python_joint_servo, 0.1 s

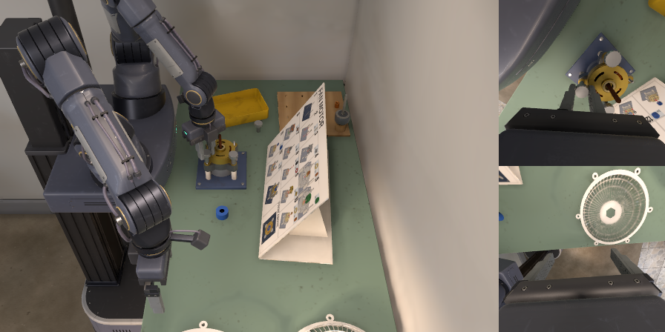R joints 21 1 -37 101 -11 62 -53, 231 -542 256, 0 0 -100, 0 -100 0, 110. L joints -82 54 -40 118 33 38 148, 276 -58 120, 0 0 -100, 80 59 0, 24. Torso joints 581. Base. Camera 402 -1026 1086, 0 69 -73, 100 0 0
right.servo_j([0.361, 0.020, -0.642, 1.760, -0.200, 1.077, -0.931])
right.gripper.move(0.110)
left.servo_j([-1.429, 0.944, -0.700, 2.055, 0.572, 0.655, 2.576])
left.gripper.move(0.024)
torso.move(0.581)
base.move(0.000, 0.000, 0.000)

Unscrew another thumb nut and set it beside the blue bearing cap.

left.servo_j([-1.450, 0.914, -0.718, 2.051, 0.536, 0.686, 2.560])
left.gripper.move(0.000)
